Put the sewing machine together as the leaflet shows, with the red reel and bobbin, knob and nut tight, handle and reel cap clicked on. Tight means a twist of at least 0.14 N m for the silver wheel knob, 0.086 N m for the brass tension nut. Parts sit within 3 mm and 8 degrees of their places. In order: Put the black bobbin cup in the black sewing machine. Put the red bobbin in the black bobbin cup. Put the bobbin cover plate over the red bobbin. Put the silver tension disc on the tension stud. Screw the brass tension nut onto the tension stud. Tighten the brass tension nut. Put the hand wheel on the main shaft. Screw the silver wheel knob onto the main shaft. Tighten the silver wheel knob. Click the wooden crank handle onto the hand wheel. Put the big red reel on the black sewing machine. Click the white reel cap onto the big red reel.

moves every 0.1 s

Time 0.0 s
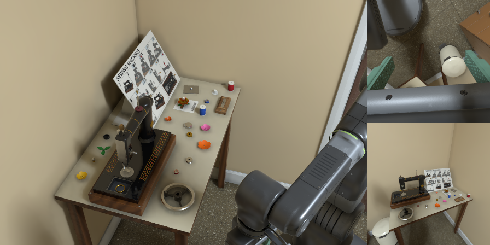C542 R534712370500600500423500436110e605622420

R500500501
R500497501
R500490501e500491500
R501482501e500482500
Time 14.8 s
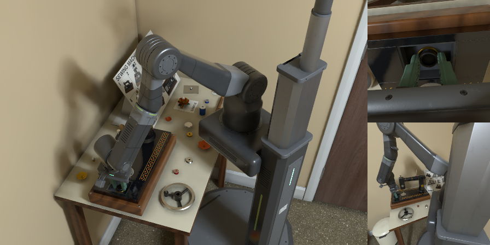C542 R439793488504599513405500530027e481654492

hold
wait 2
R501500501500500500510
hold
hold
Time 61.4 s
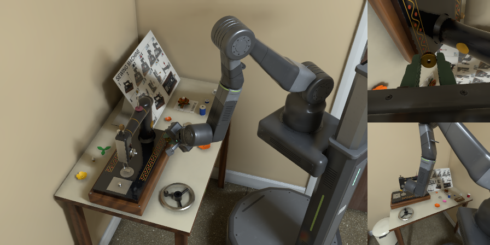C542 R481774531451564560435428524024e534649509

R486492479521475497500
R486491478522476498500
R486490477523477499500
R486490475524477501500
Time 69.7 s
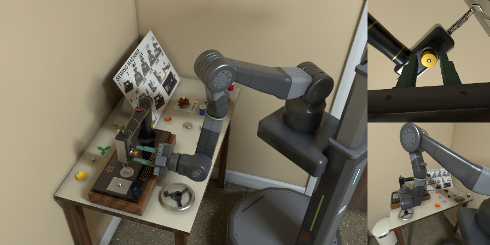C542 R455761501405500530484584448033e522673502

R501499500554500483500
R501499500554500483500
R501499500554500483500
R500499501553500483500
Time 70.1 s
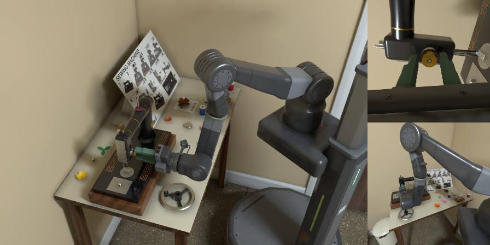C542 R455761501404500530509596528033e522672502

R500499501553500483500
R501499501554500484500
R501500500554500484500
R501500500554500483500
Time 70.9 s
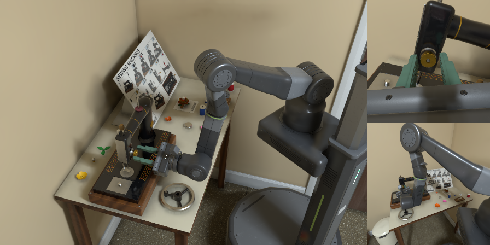C542 R455761501404500530527456586033e522673502

R501499500554500483500
R501499500553500483500
R501499500553500483500
R501500501554500483500
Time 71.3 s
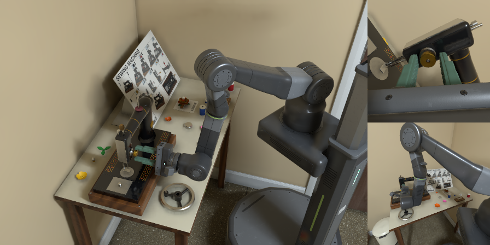C542 R455761501405500530507403524033e522672502

R501500501554500483500
R501499501548500485500
R501499500537500489500
R501499500523500493500
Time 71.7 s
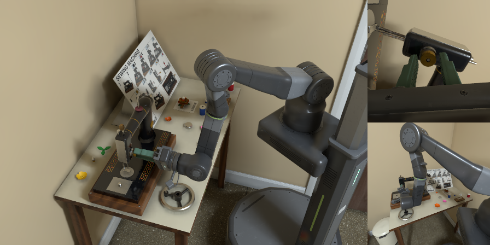C542 R455761501405500530488409460033e522673502

R500499501510500497500
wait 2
R501500500
hold
R501499500499500500486
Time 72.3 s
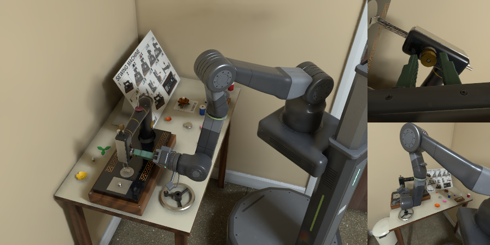C542 R455761501405500530484416447033e522673502

hold
R501499501500500500500
hold
hold
hold
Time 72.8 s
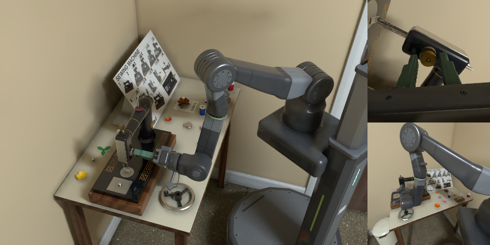C542 R455761501405500530484416448033e522673502

hold
hold
R501499500498500501500
R501499500489500504500
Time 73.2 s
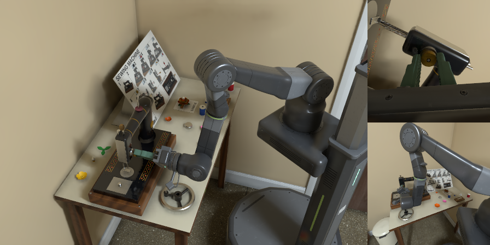C542 R455761501405500530485414451024e522673502

R501499500476500508500
R501499500462500512500
R501499500452500515500
R501499500448500517500
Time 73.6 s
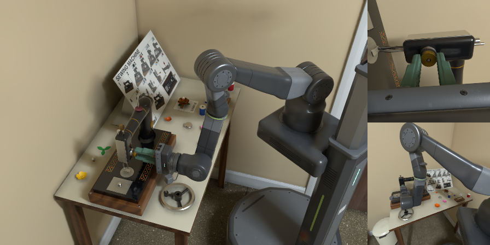C542 R455761501405500530503401510024e522673502

R501498500446500518500
R501498500446500518500
R501498500446500518500
R501498500446500518500
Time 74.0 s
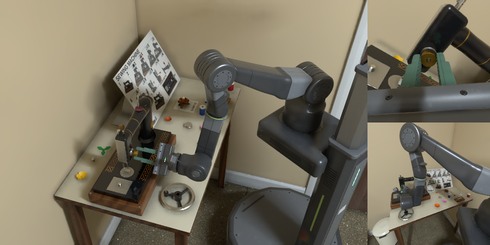C542 R455761501405500530523435572024e522673502

R501498500447500518500
R501498500447500518500
R502498500446500518500
R502498501446500518500
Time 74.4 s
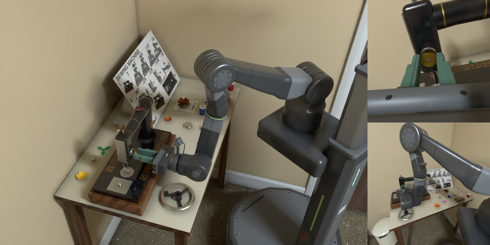C542 R455761501405500530529526592024e522673502

R502498501446500518500
R502498501446500517500
R502498501447500517500
R502498501447500518500
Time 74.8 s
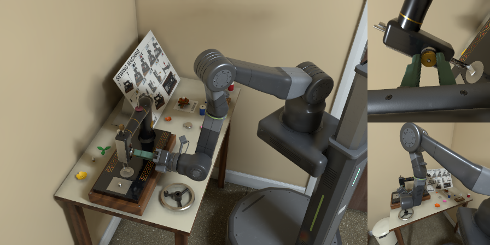C542 R455761501404500529513590541024e522672502

R502498501446501518500
R502498501446501517500
R502498500446500517500
R502499500446500517500
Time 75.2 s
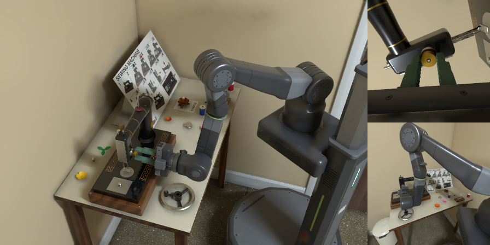C542 R455761501405500530488591461024e522673502

R502499501446500517500
R503499501446500517500
R503499501448500517500
R503499500458500514500
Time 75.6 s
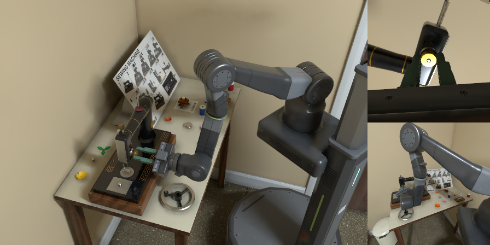C542 R455761501405500530472532409024e522673502

R503499500470500510500
R503499500484500505500
R503499500495500502500
hold
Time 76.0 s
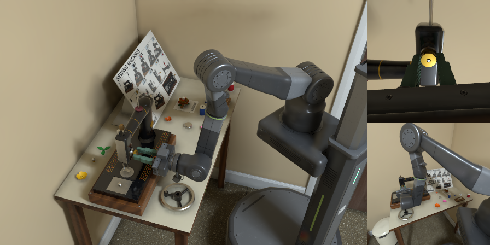C542 R455761501405500530470510405024e522673502

R503499500500500500500
hold
R503499500501500500510
R503499500501500500509
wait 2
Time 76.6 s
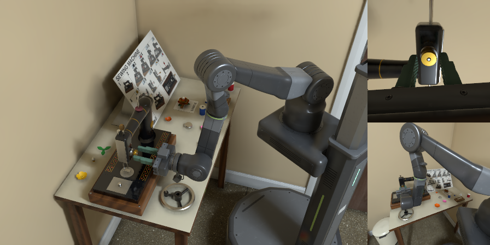C542 R455761501404500530470510405033e522673502

R501500501502500499500
R499500501512500496500
R499499501524500493500
R500499501537500488500
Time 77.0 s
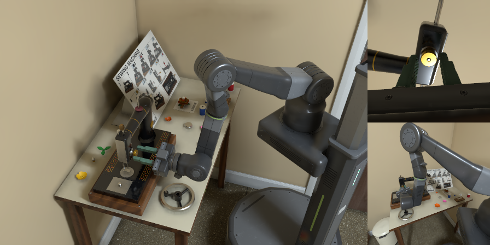C542 R455761501404500530472537411033e522673502

R500500501548500485500
R500500501553500484500
R501499501554501483500
R501499500554501483500
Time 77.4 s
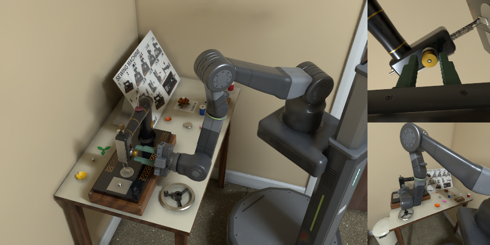C542 R455761501405500530489594467033e522673502

R501499500554500483500
R501499501554500483500
R501499501553500483500
R501500500553500483500
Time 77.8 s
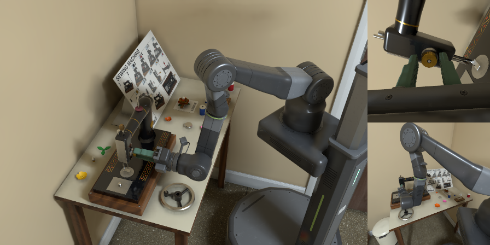C542 R455761501405500530515587547033e522672502

R501499500554500483500
R500499501554500483500
R500499501554500483500
R501499501554500483500
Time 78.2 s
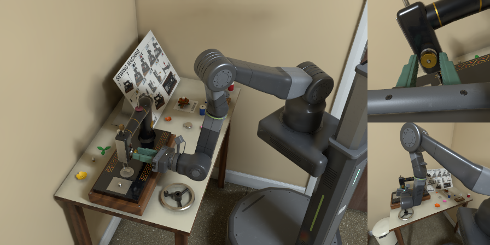C542 R454761501405500530529519594033e522672502

R501499500554500484500
R501499500554500484500
R501500500554500483500
R501500501553500483500
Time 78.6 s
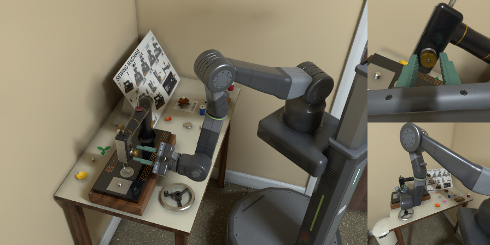C542 R455761501405500530524438575033e522673502

R501499501553500483500
R501499501554500483500
R501499500554500483500
R500499500554500483500
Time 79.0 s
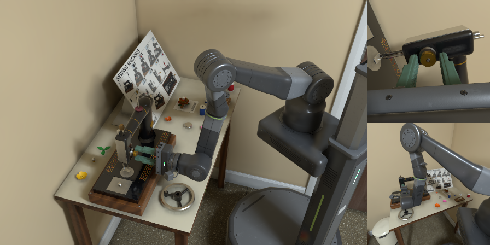C542 R455761501404500530501400503033e522673502

R500499500552500484500
R501499501542500487500
R501500501530500490500
R501499501516500495500
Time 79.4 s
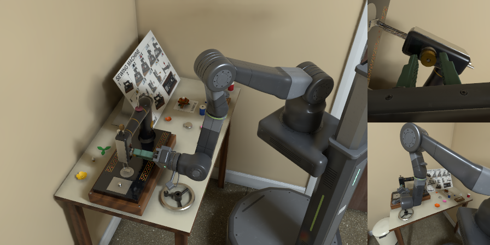C542 R455761501404500529485414452033e522673502

hold
hold
R501500500500500500487
hold
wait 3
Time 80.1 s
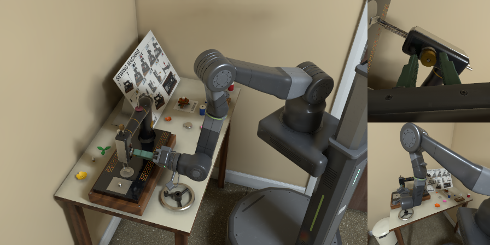C542 R455761501404500529484416448032e521673502

hold
hold
hold
R500499501498500501495
R500499501488500504500
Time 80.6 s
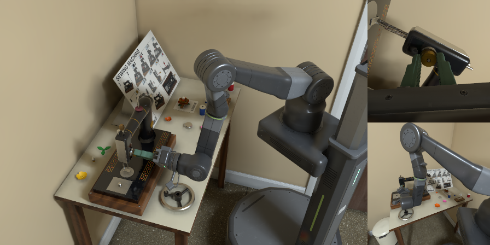C542 R455761501404500530485414451024e521673502

R500499501476500507500
R501499500463500512500
R501499500452500515500
R501499500447500517500
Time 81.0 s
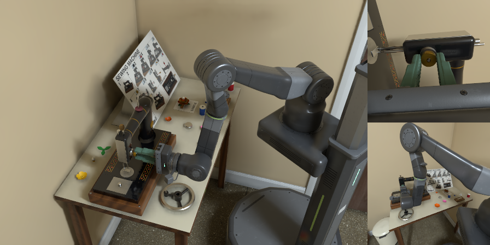C542 R455761501405500530503401510024e522673502

R501498500446500517500
R501498500446500517500
R501498501446500518500
R501498501446500518500
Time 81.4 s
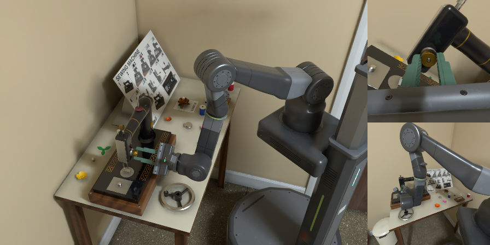C542 R455761501405500530524444579024e522673502

R501498501447500517500
R501498500447500517500
R501498500446500518500
R501498500446500518500
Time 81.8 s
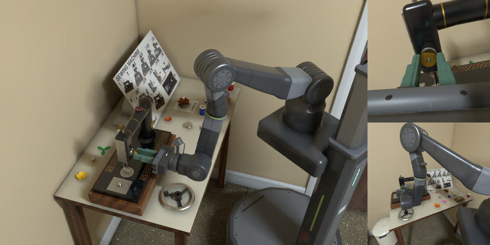C542 R455761501404500530529526592024e522673502

R502498501446500518500
R502498501446500517500
R502498501446500517500
R502498501446501517500
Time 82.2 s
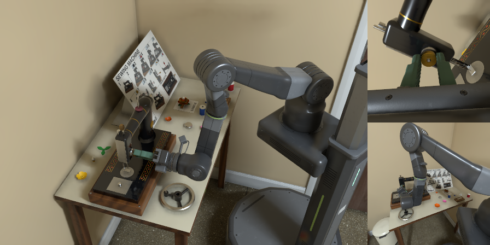C542 R454761501404500529513590541024e522672502

R502498501446501517500
R502498501446501517500
R502498501446500518500
R502499501446500518500
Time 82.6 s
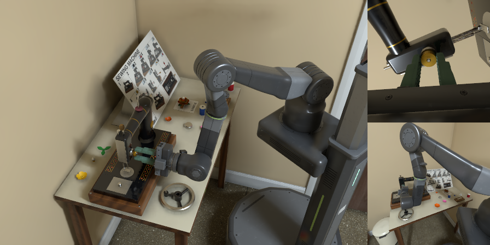C542 R454761501404500529488591461024e522673502

R502499501447500517500
R502499501447500517500
R502499501448500516500
R502499501457500513500
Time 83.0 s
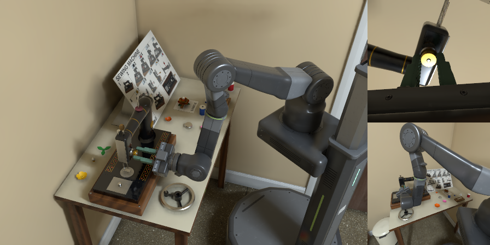C542 R454761501404500530472532410024e522673502

R502499500469500510500
R502499500484500505500
R502499500495500502500
hold
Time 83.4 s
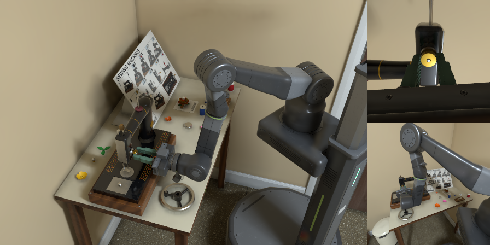C542 R454761501404500530470510405024e522673502

hold
R502499501501500500510
R502499501501500500509
hold
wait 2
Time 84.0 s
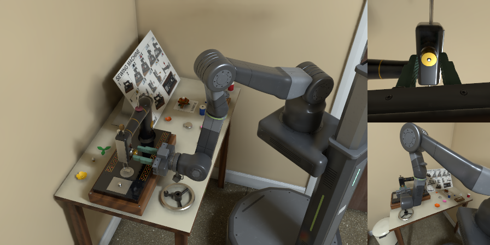C542 R455761501405500530470510405033e522673502

R502500500
R501500500502500499500
R500500501511500496500
R499499501523500493500
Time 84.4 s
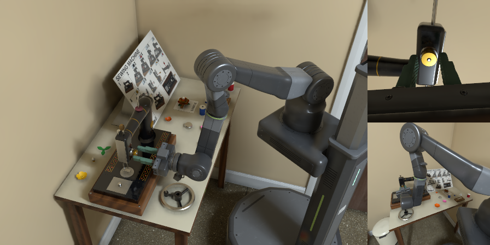C542 R455761501404500530471523407033e522673502

R499499501538500488500
R500499501549500485500
R501499501553500484500
R501500500553501483500
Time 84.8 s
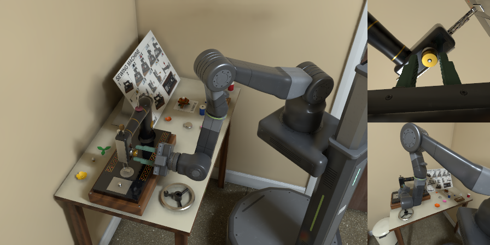C542 R454761502404500529481578440033e521673503

R501500500553501483500
R501499500554500483500
R501499501554500483500
R501499501554500483500
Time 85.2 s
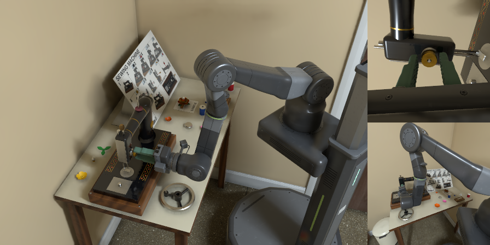C542 R454761501405500530509596528033e522673502

R501499501554500483500
R500499501554500483500
R500499500554500483500
R501499500553500483500
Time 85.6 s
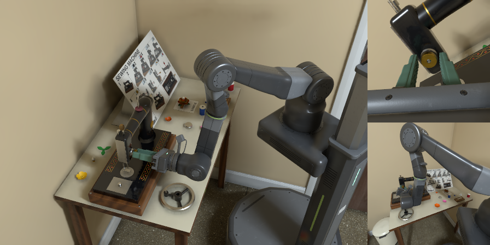C542 R454761501405500530527540588033e522672502

R501499500553500483500
R501499501554500484500
R501500501554500484500
R501500501554500483500
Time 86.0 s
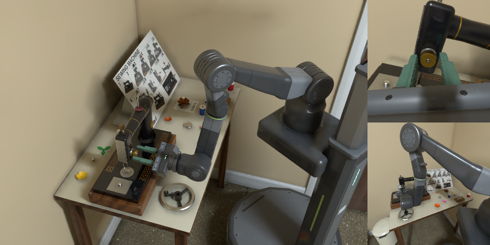C542 R454761501405499530528466590033e521673502

R501499500554500483500
R501499501554500483500
R500499501553500483500
R500499500553500483500
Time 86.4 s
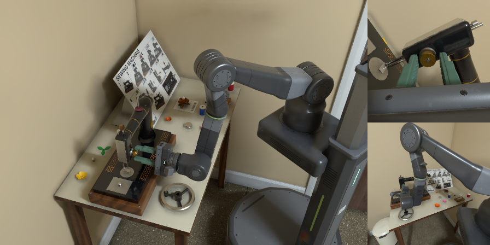C542 R454761502405500530508403524033e521673502

R501499500554500483500
R501500500552500484500
R501500501542500487500
R501499501530500490500
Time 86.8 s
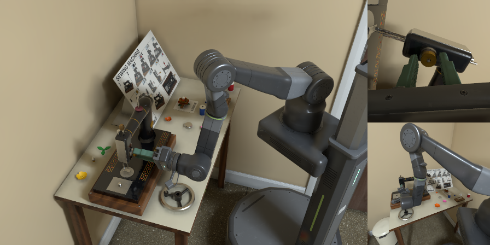C542 R454761501404500530487411456033e521673502

R501499501516500495500
R501499500505500498500
hold
hold
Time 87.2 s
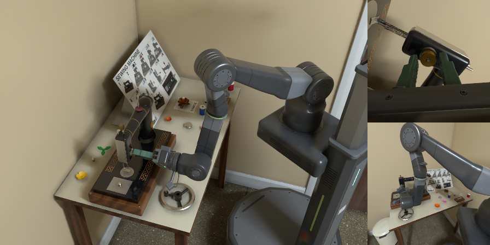C542 R454761501404500529484416448033e522672502

R501499501500500501487
hold
hold
R500499500
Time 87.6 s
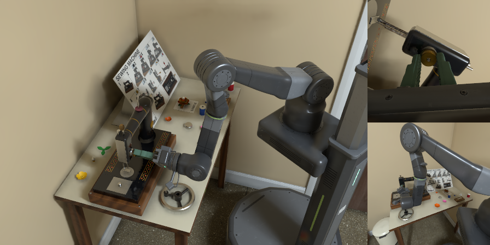C542 R455761502404500530484416448024e521673502

R500499500498500501500
R500499500488500503495
R500499500476500507500
R500499500463500512500
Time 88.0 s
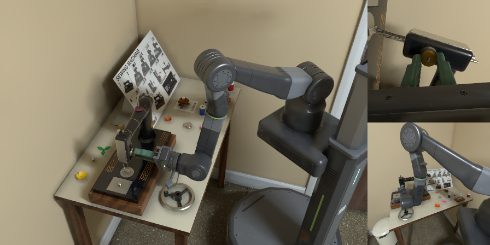C542 R454761502405500530491405471024e522673502

R500499500452500516500
R501499500447500517500
R501498500445500518500
R501498500445500518500
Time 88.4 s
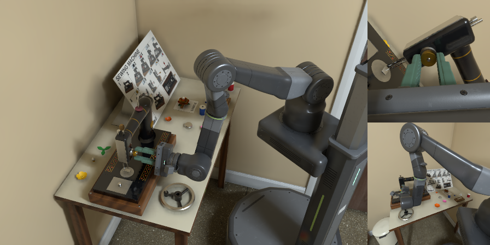C542 R454761502405500530515414549024e522673502

R501498500446500518500
R501498500447500518500
R501498500447500518500
R501498500446500518500
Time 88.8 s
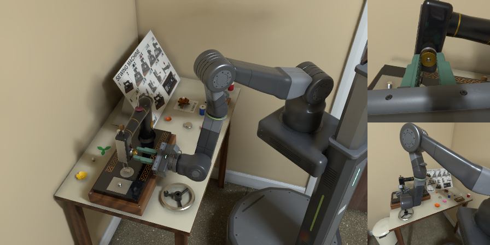C542 R454762501405500530529483594024e522673502

R501497500446500518500
R501497501446500518500
R502497501446500518500
R502498501446500518500
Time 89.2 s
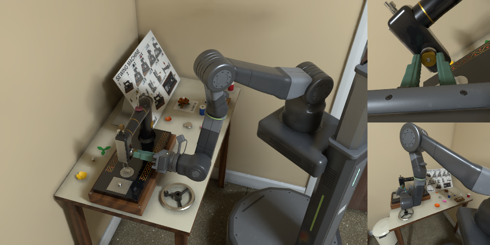C542 R454761501404500530523564573024e522673502

R502498501447500518500
R502498501447500517500
R502498501446500517500
R502498501446501517500
